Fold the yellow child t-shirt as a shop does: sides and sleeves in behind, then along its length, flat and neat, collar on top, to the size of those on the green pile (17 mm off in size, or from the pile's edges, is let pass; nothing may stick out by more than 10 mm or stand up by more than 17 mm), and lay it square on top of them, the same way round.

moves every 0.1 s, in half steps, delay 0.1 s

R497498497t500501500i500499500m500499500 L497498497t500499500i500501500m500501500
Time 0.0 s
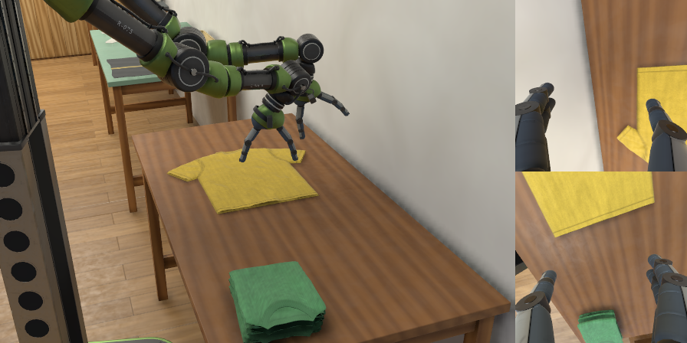C525 R505669633500600500600500510126t500425646i512574647m488574647e454591586 L547660671547588505413548491126t500575645i512426647m488426647e449597661

R503498494501504496500t500509500i500491500m500491500 L497496497500498500500t500491500i500509500m500509500
R511498488502508489500t500512500i500488500m500488500 L497496494499494501500t500488500i500512500m500512500
R516498480502514486500t500511500i500489500m500489500 L495494490497488503500t500489500i500511500m500511500
R516496474502518483500t500510499i500490499m500490499 L494494489496486504500t500489500i500511500m500511500
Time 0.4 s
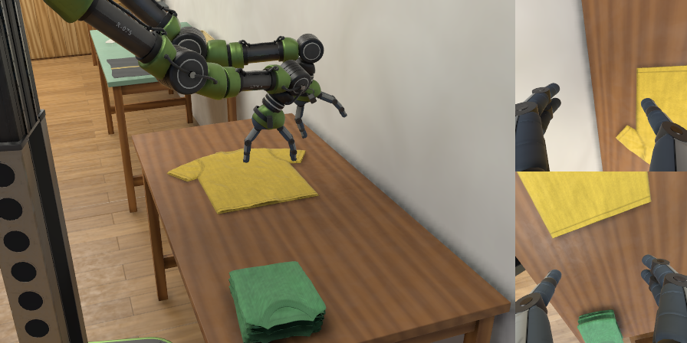C525 R506669632503600500600497507112t500435646i512564647m488564647e453592585 L547660671547588505412547490113t500566646i512436647m488436647e449597661

R516496471504522484500t500511500i500489500m500489500 L493494487495484506500t500489500i500511500m500511500
R515496470504524484500t500511500i500489500m500489500 L494494489495482506500t500489500i500511500m500511500
R515496467504526487500t500512500i500488500m500488500 L494492486495480506500t500489500i500511500m500511500
R516496466505526489500t500511500i500489500m500489500 L494492486495480509500t500489500i500511500m500511500
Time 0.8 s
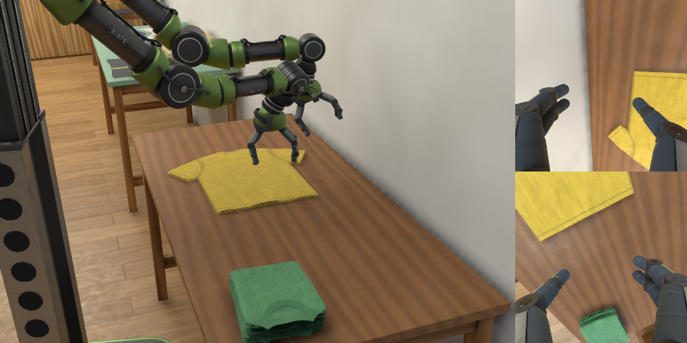C525 R510669628512599501599488495088t500447646i512552647m488552647e449598580 L546659669544590507413544480088t500553646i512448647m488448647e451596661

R516494463505528491500t500511500i500489500m500489500 L492494485495478509500t500489500i500511500m500511500
R514494461505530491500t500511500i500488500m500488500 L492494485493478507500t500489500i500512500m500512500
R514492459507532493500t500512500i500488500m500488500 L492492485493476507500t500489500i500512500m500512500
R516492457507534493500t500512500i500489500m500489500 L492492485492474509500t500488500i500512500m500512500
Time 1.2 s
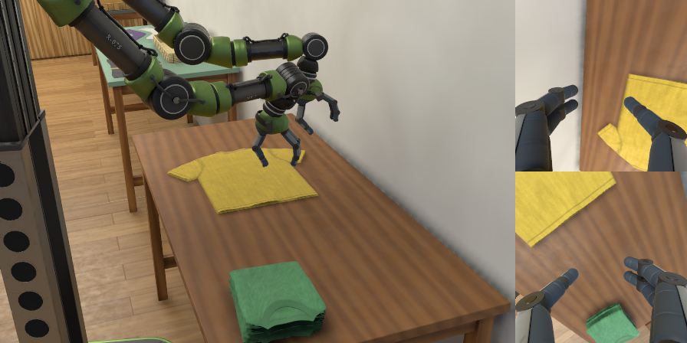C525 R513668622517599502596484479062t500460646i512539647m488539647e445603574 L545659667539592509414540468063t500541646i512461647m488461647e452595661

R514490456508534494500t500510498i500493499m500493499 L494490483492474509500t500495499i500504499m500504499
R516490454507536496500t500503500i500497500m500497500 L492492482492472509500t500483495i500513497m500513497
R516488454507536498500t500509498i500493499m500493499 L492492482492472509500t500494499i500504499m500504499
R517488453508538500500t500518495i500485497m500485497 L492492482490472510500t500484496i500513498m500513498
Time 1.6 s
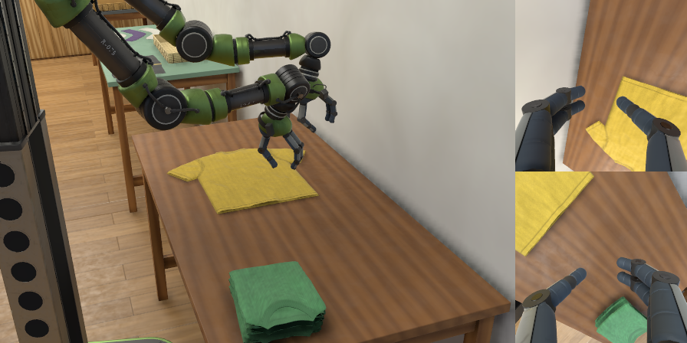C525 R516667614521598502589482457042t500470645i512530646m488530646e442608567 L544658665532594510419533452034t500525643i512474645m488474645e454593660

R516486451507538501500t500506499i500495499m500495499 L492490482490472510500t500505502i500497501m500497501
R516486451509538503500t500494502i500503501m500503501 L492490482492470512500
R516484451507538504500i500508502m500508502 L490490482493470510500
R514484453507538504500 L492490482492470509500i500497501m500497501
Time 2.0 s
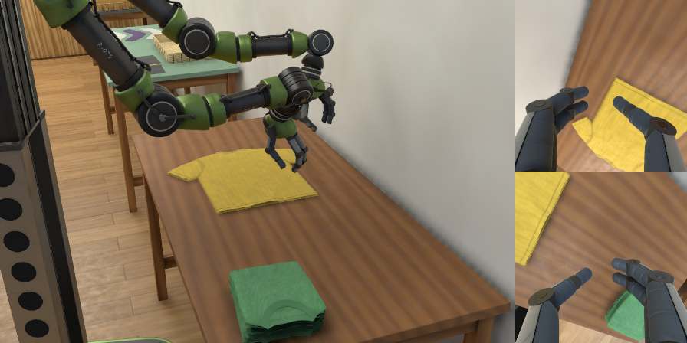C525 R519665607520598502578486439036t500473645i512526646m488526646e441609563 L544657662524596511426525437039t500528645i512472646m488472646e456590660

R516482451506538505500 L492490482492470509500
R516482451506538508500 L491492483490470510500
R514482453506538508500 L491492483490470510500
R514482453506538508500 L491492483490472510500
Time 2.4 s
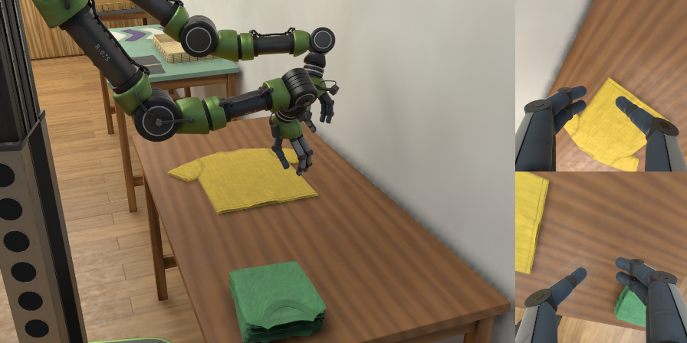C525 R521663600516599502565490425041t500470646i512528647m488528647e441610560 L543656659518598510435519426041t500530645i512471647m488471647e457589660

R513480454505536510500 L492492485492472509500
R511480456503536508500 L492492485492472509500
R511480456503534508500 L492492485492474509500
R511480459503534508500 L492492485492474509500
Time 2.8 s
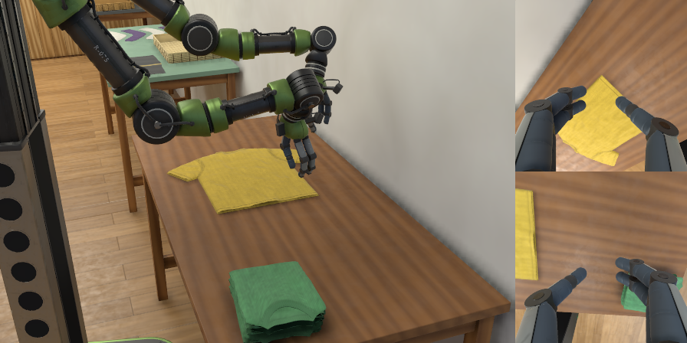C525 R524660593512599501549495413041t500470646i512529647m488529647e441610556 L542655657512599507447512416041t500530645i512471647m488471647e458588661

R511480459502532510500 L491492486493476507500
R510480463502532510500 L491492486493476507500
R509482464500530508500 L493492487493478507500
R507482466500528508500 L493494487493480507500
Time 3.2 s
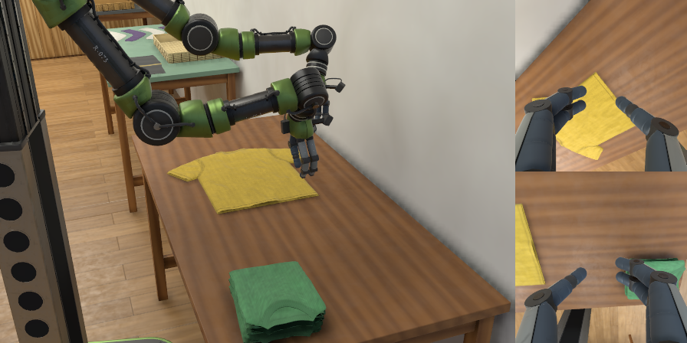C525 R526657586506600501532499405041t500470646i512529647m488529647e442610554 L541654654506600505459507409041t500530645i512471647m488471647e458588661

R508482469500526506500 L493494490495480506500
R506482470500524506500 L493494490495482506500
R506484473500522506500 L494494492495484506500
R506486476500520506500 L494494492496486504500
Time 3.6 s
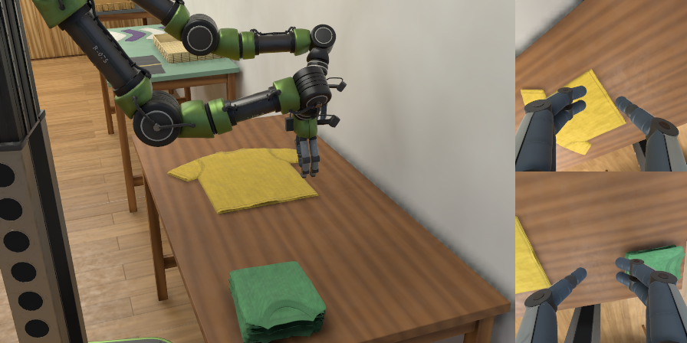C525 R527654580502600500516500401041t500470646i512529647m488529647e443610552 L540653652501600501470502405041t500530645i512471647m488471647e458588661

R504490481499514504500 L494496495497488503500
hold
hold
hold
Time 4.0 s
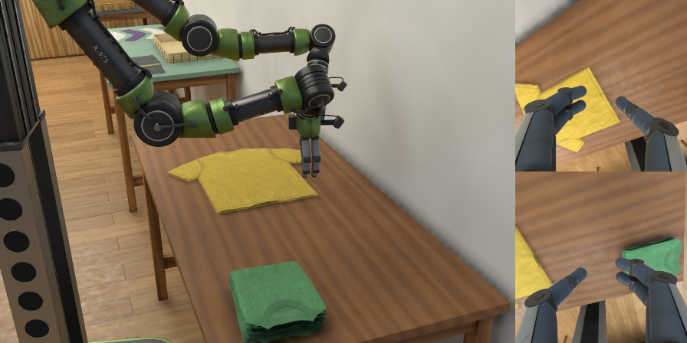C525 R528653578500600500510500401041t500470646i512529647m488529647e444609551 L540653652500600500475500403041t500530645i512471647m488471647e458589661

R499498499
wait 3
R496498499 L496496499
hold
L493496499
hold
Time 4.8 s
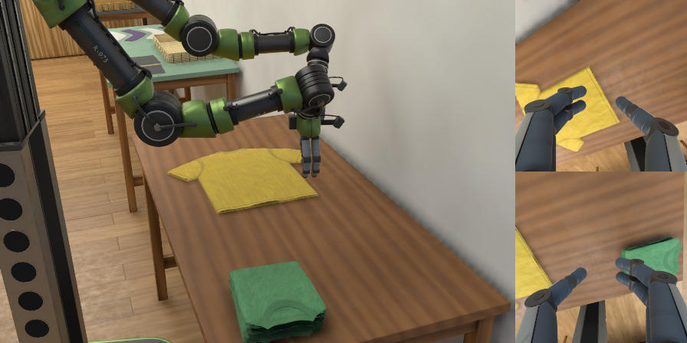C525 R528653578500600500510500401041t500470646i512529647m488529647e444609551 L540653652500600500475500403041t500530645i512471647m488471647e457589661

R497498500
L497498500
hold
B500501501
B503508505
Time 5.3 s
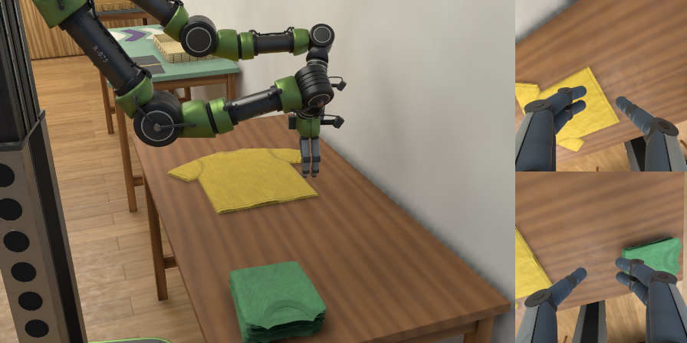C525 R528653578500600500510500401041t500470646i512529647m488529647e444609551 L539653652500600500475500403041t500530645i512471647m488471647e457589661

B508519511
B513532519
R500498514 B517544526
B519553531
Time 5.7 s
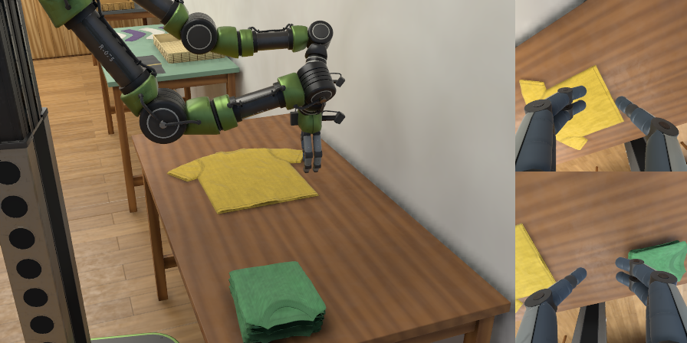C525 R530653588500600500513500401041t500470646i512529647m488529647e448609560 L539652662500600501478501402041t500530645i512471647m488471647e458589671

B521559534
B522560535
B522559535
B520554532
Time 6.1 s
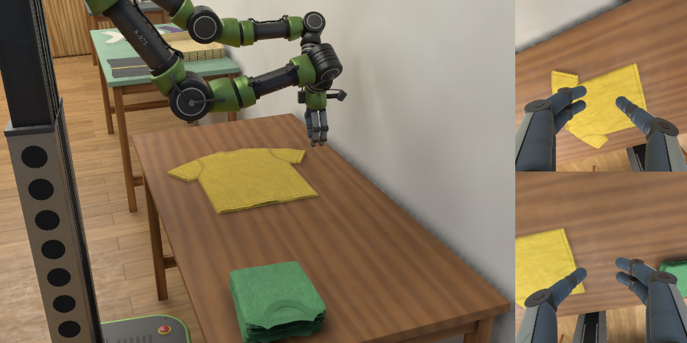C525 R537653631500600499523499403041t500470646i512529647m488529647e457609593 L539653706500600500488500401041t500530645i512471647m488471647e456589704

B517546528
B513536522
B509525515
B505512507
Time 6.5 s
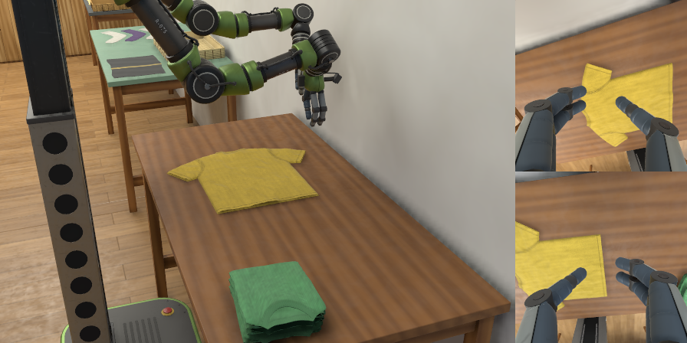C525 R538653666500600499531499405041t500470646i512529647m488529647e462609620 L534653740500600500496500400041t500530645i512471647m488471647e452590731

hold
hold
hold
hold
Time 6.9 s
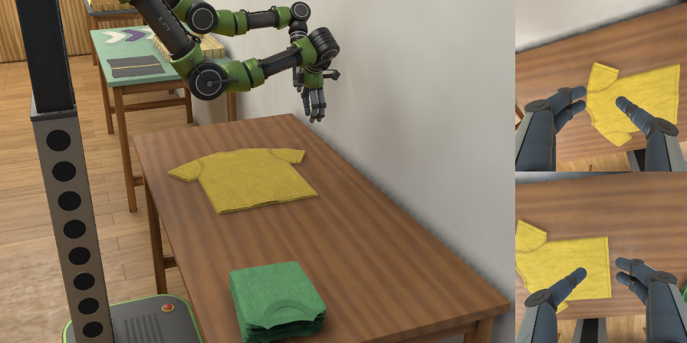C525 R538653669500600500532500405041t500470646i512529647m488529647e463609624 L533652743500600500497500400041t500530645i512471647m488471647e451590735

hold
hold
hold
hold
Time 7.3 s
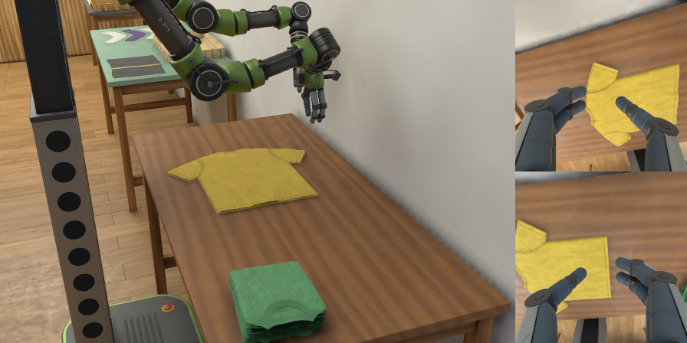C525 R539653670500600500532499405041t500470646i512529647m488529647e463609625 L533653744500600500497500400041t500530645i512471647m488471647e451589735

hold
hold
R499502499 L497502497
R499512501e506510503 L497512500e506506503
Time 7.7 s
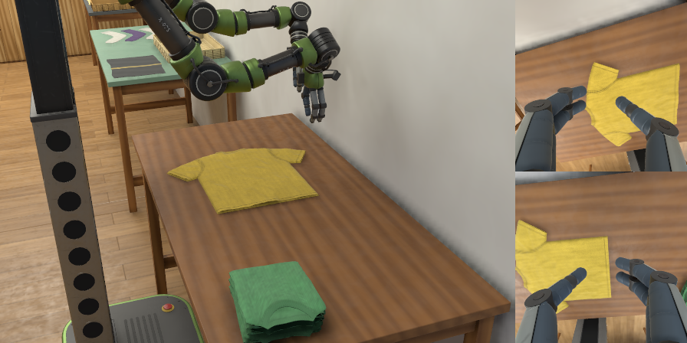C525 R538653670500600500532500405041t500470646i512529647m488529647e463609625 L533653744500600500497500400041t500530645i512471647m488471647e451589735

R499524501e506524503 L499524501e506520503
R497540500e504540501 L497538500e506536503
R499550499e504548501 L497550500e506544503
R499562499e503552500 L496562499e506546503
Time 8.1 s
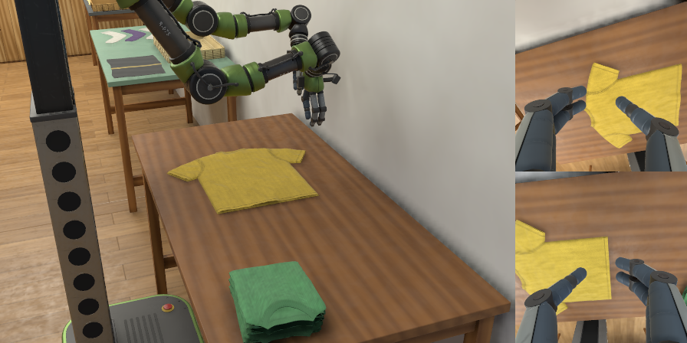C525 R539656670500600500532500405041t500470646i512529647m488529647e463613625 L533656744500600500497500400041t500530645i512471647m488471647e451593735

R497564497e503552500 L496564499e506548503
R496560499e504552501 L497560497e506546503
R497556500e504552501 L499554499e506546503
R497554500e504552501 L497554500e506548503
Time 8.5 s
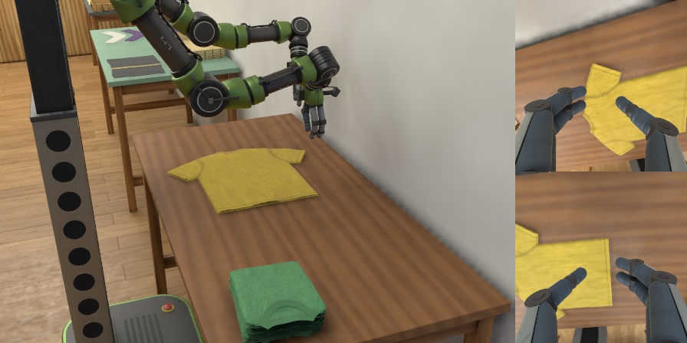C525 R539668670500600500532500405041t500470646i512529647m488529647e463624625 L533668744500600500497500400041t500530645i512471647m488471647e451603735

R499552499e504552501 L497550500e506548503
R499552499e504552501 L497552500e506548503
R499550499e504552501 L497550497e504548501
R499552499e504552501 L497552497e504548501
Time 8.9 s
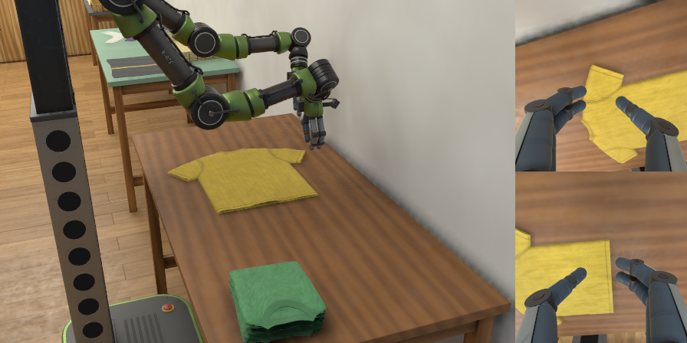C525 R539675670500600500532500405041t500470646i512529647m488529647e463630625 L533675744500600500497500400041t500530645i512471647m488471647e451610735

R497552500e504552501 L497552497e504548501
R497554500e504552501 L497554500e506548503
R497554500e504552501 L497552500e506548503
R499552499e504552501 L497550500e506548503
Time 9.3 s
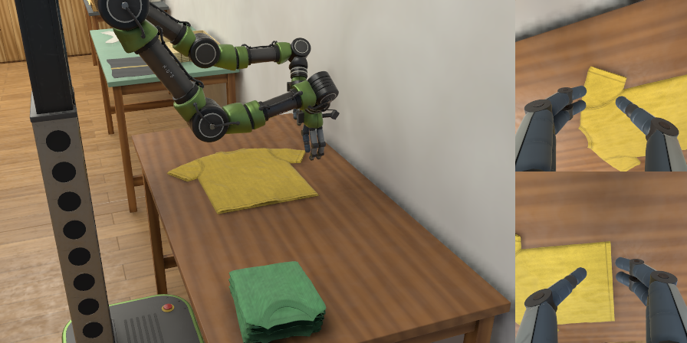C525 R539684670500600500532500405041t500470646i512529647m488529647e463639625 L533684744500600500497500400041t500530645i512471647m488471647e451619735

R499552499e504552501 L497550500e504548501
R499550499e504552501 L496550499e504550501
R499552499e504552501 L496552499e504550501
R497552500e504552501 L497552497e504548501
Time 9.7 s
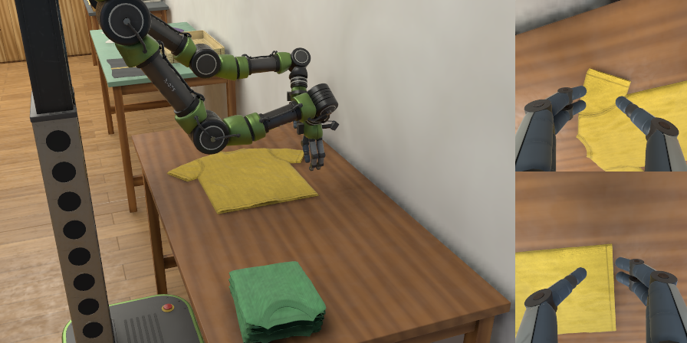C525 R539693670500600500532500405041t500470646i512529647m488529647e463648625 L533693744500600500497500400041t500530645i512471647m488471647e451628735

R497546500e504552501 L499546499e504548501
R497536500e506548503 L499536499e504546501
R499522499e506534503 L497522500e504532501
hold
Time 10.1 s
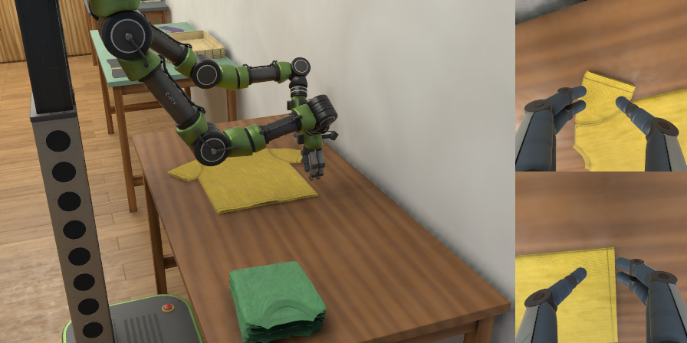C525 R538702670500600500532500405041t500470646i512529647m488529647e463659625 L533702744500600500497500400041t500530645i512471647m488471647e451639735

hold
hold
hold
R497504500 L499504499
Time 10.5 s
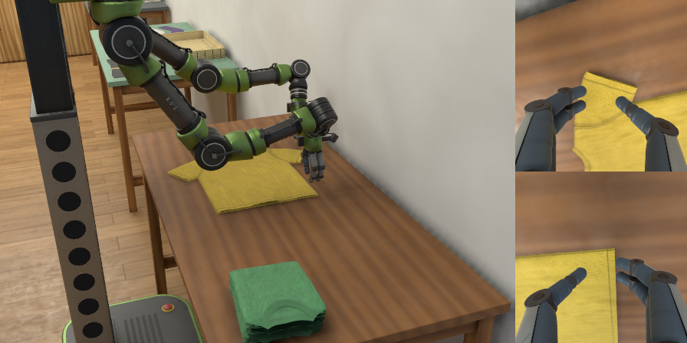C525 R539702670500600500532500405041t500470646i512529647m488529647e463659625 L533702744500600500497500400041t500530645i512471647m488471647e451639735

R499508501 L499508499
R497514503 L499512499
R497516503 L499514499501502499500
R497518503 L500518500
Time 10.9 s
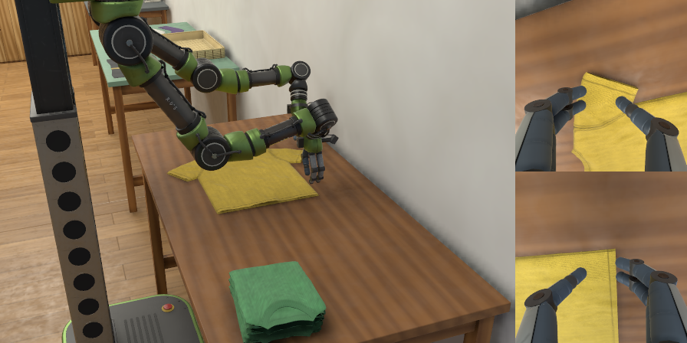C525 R539704670500600500532500405041t500470646i512529647m488529647e463659625 L533704744500600500497500400041t500530645i512471647m488471647e451639735

R497520503 L501520499500502497500
R497522503 L501522499500502497500
R497524503 L500522500500502497500
R497524503 L499522499
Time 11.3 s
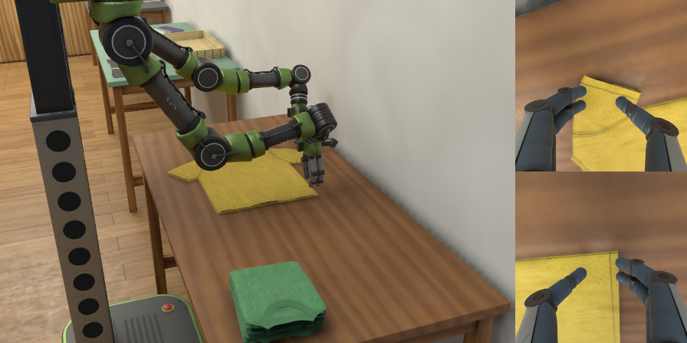C525 R538707671500600500532500405041t500470646i512529647m488529647e463659625 L534708744501600500496500400041t500530645i512471647m488471647e452638736

R497524503 L499522499501502499500
R497524503 L499522499501502499500
R497522503 L499522499500502497500
R497520503501502501500 L499520499500502497500
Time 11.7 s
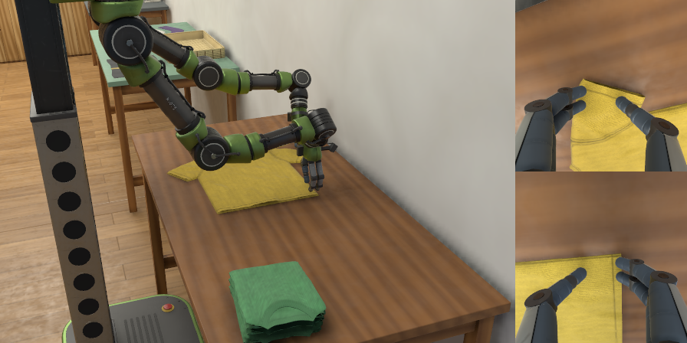C525 R538712671500600500532500405041t500470646i512529647m488529647e462660625 L534712744502600501495501400041t500530645i512471647m488471647e453637736

R497518503 L499518499500502497500
R499516501 L500514500
R499514501 L499512499501502499500
hold
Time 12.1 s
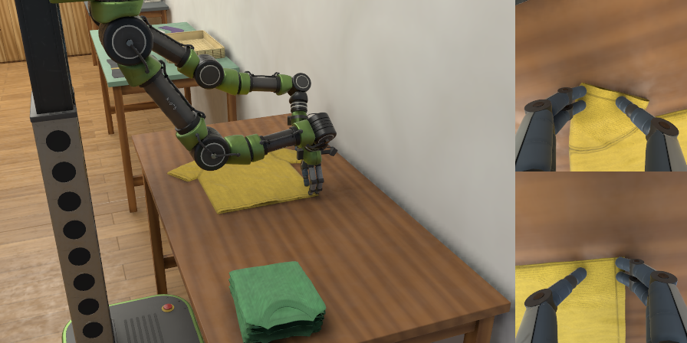C525 R538715672499600500531500405041t500470646i512529647m488529647e462659625 L535715744503600501494501400041t500530645i512471647m488471647e454636736

hold
hold
hold
Rt500499500 Lt500501501
L497502500
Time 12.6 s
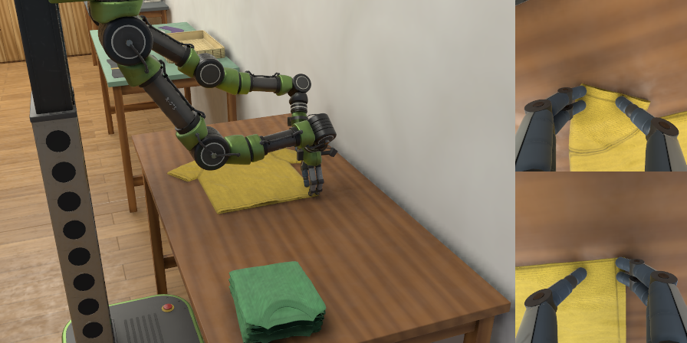C525 R538715672499600500531500405041t500471646i512529647m488529647e463659625 L535715744503600501493501400041t500529645i512471647m488471647e454635736

R499506499 L497504500
hold
Lt500502500
Rt500499500i500501500
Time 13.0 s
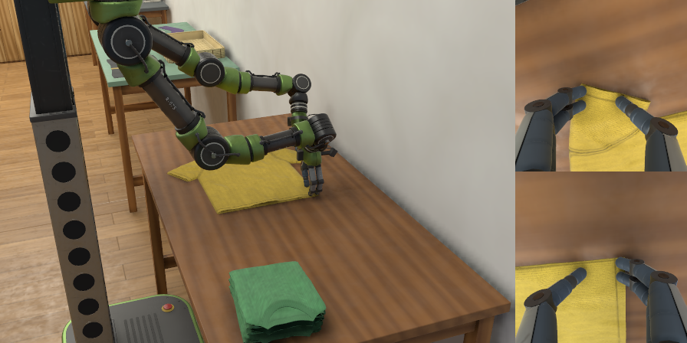C525 R538715672500600500531500405041t500470646i512529647m488529647e463659625 L535715744503600501493501400041t500530645i512471647m488471647e455634736

hold
Rt500498500
Ri500501500 L497504497
R499506501t500503500i500496500m500496500 Lt500497500i500504500m500504500
R497506503t500505500i500495500m500495500 Lt500496500i500505500m500505500
R496506504 Lt500496500i500505500
R495506506t500505500i500495500m500495500 Lt500496500i500505500m500505500
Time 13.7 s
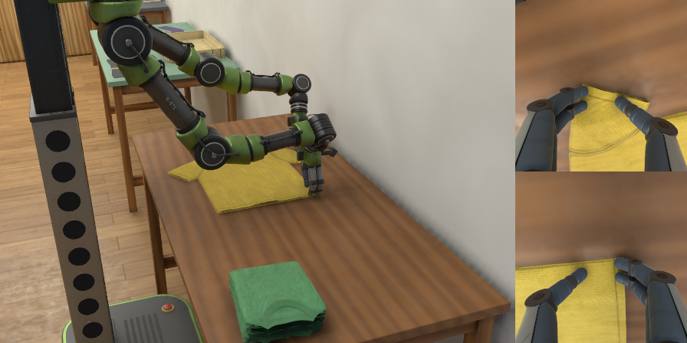C525 R538715672500600500531500405037t500472645i512526646m488526646e463659625 L535715744503600501493501400037t500528645i512474647m488474646e455634736

R495506506t500505500i500495500m500495500 Lt500496500i500505500m500505500
R495506506 Lt500496500i500505500
R495506506t500504500i500496500m500496500 Lt500496500i500505500m500504500
R495506506t500504500i500496500m500496500 Lt500496500i500505500m500504500
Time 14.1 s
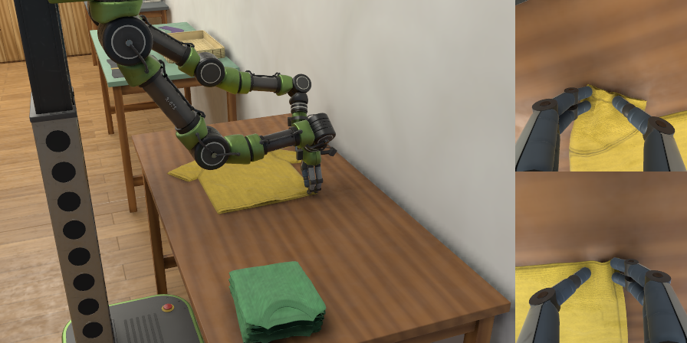C525 R538715673500600500531500405027t500477645i512521646m488522646e463659626 L535715744503600501493501400028t500524645i512480647m488479646e455634736

R495506506t500504500i500496500 Lt500496500i500505500m500504500
R495504506t500504500i500496500m500496500 Li500505500m500504500
R495504506t500504501i500496501 Lt500496500i500505500m500504500
R495504506t500504501i500496501m500497501 Li500505500m500504501
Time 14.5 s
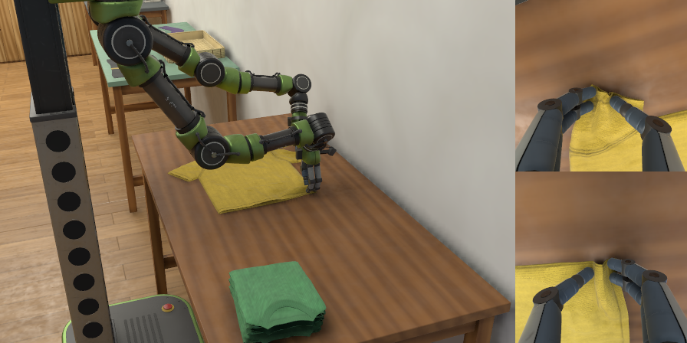C525 R538715674500600500531500405019t500482645i512517646m488518646e463659626 L535715744503600501493501400020t500521645i512485647m488483646e455635736

R495506506t500504500i500496500m500497500 Lt500497501i500505500m500504501
R495506506t500505500i500494500m500496501 Lt500497501i500505500m500504500
R495506506t500505500i500494500m500496500 Lt500496501i500505500m500505500
Rt500505500m500496500 Lt500495500i500505500m500505500
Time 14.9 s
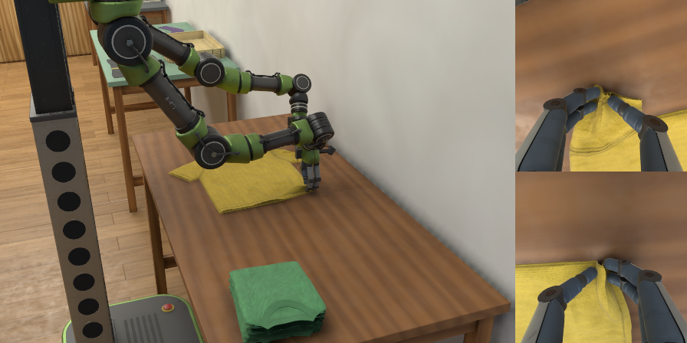C525 R537715675500600500531500405010t500487645i512512647m488515646e462659626 L535715744504600501493501400012t500518646i512490647m488487647e455635736

Rt500505500i500495500m500495500 Lt500495500i500505500m500505500
Rt500505500i500495500 Lt500495500i500506500m500505500
Rt500505500i500495500m500496500 Lt500495500i500506500m500505500
Rt500501500i500494500m500495500 Lt500499500i500506499m500505500
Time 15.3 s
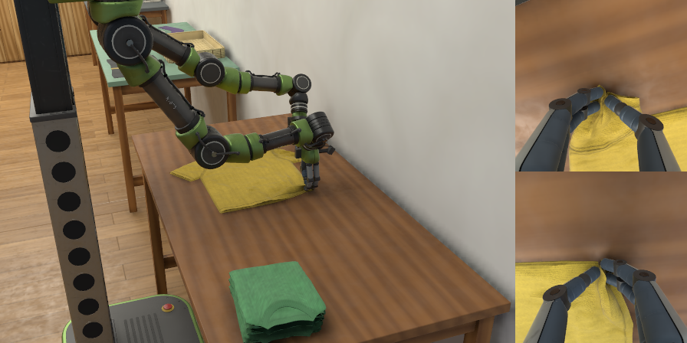C525 R537715676500600500531500405002t500491646i512508647m488511647e462659627 L535715744504600501493501400003t500513646i512495647m488493647e455635736

Rt500500499i500493499m500495500 Lm500506500
Rt500500499i500497499m500494500 Lt500500499m500506499
Rm500494499 Lt500486494i500512494m500509495
R496508499500500500500m500494499 Lt500474486i500521488m500517489
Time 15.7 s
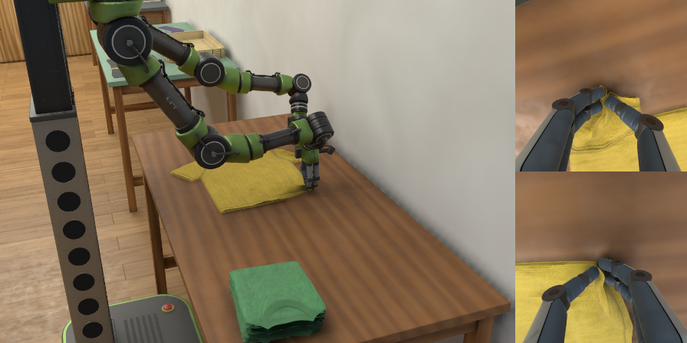C525 R537715676500600500531500405000t500489646i512505648m488508647e462659627 L535715744504600501493501400001t500514646i512497648m488497647e455634736

Ri500498499m500498499 Lt500465478i500528482m500524484
Rt500514494i500488495m500490495 Lt500467479i500527483
Rt500525486i500479489m500481490 Lt500468480m500523486
Rt500533478i500472483m500474484
Ri500474484m500475485
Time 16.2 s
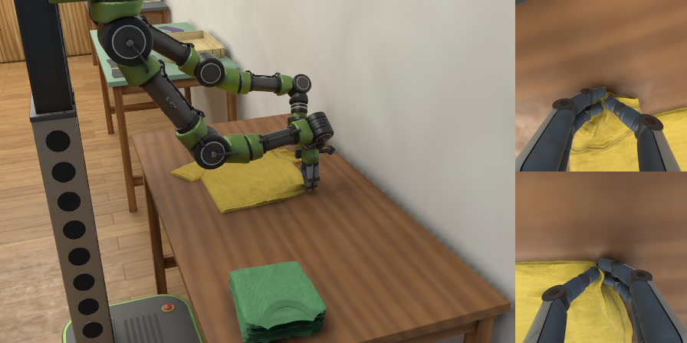C525 R537715676500600500531500405000t500490645i512504647m488505646e462659627 L535715744504600501493501400000t500512644i512498647m488498645e455635736

hold
R499504499t500530480m500476486
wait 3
R496500499501500496500 L497498500501500496500
R496498499502500489500 L494490500504500490500
R496496499504500484500 L493484499505500486500
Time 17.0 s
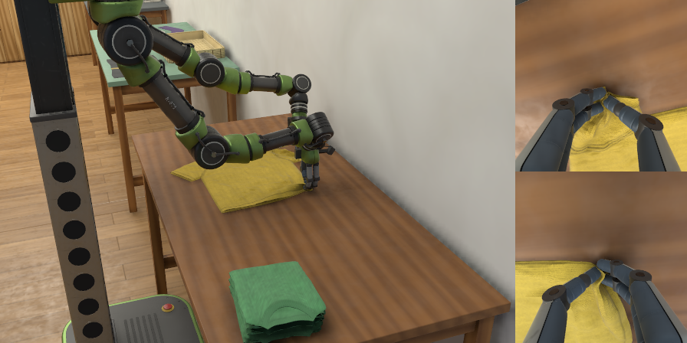C525 R537715676500600501531500405000t500492644i512503646m488504645e462659627 L535715744504600501493501400000t500512644i512498647m488498645e455635736

R494494497505500483500 L491478497505500483500
R493492496507500481500 L491476497507500481500
R493490496507500481500 L490474496507500481500
R494490497506500479500 L487474496507500481500
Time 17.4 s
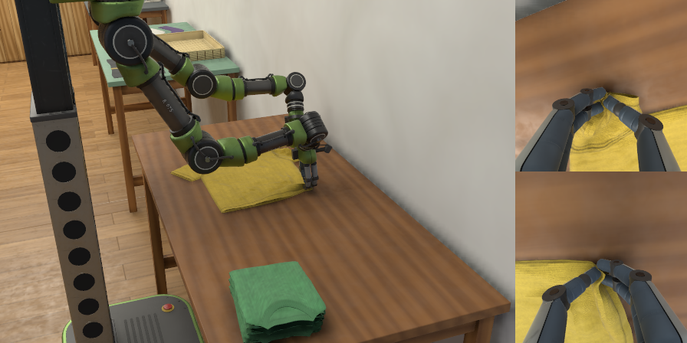C525 R537715676509600503531500405000t500492644i512503646m488504645e457662625 L535713744513599504493505400000t500511644i512498647m488498645e447645734

R493490499506500479500 L487474496505500480500
R493490499508500477500 L486474495506500479500
R490488496508500477500 L483472495508500477500
R489488495508500477500 L480470492508500477500
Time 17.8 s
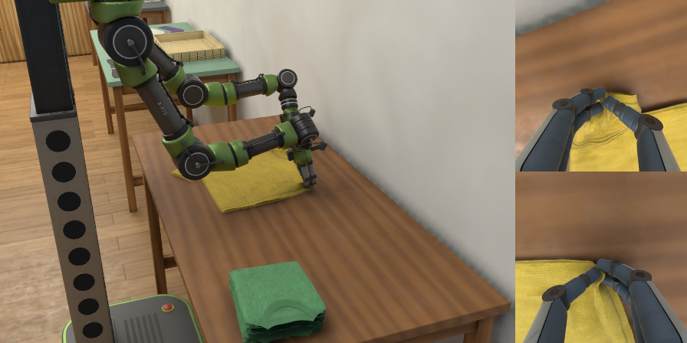C525 R536713676521598507531500405000t500492644i512503646m488504645e450665622 L533709744523597507494509401000t500511644i512498647m488498645e438652731

R489488495508500477500 L477468492508500477500
R487488496508500477500 L473468491508500477500
R487488496508500474500 L470470491508500477500
R486488495508500474500 L469470490508500477500
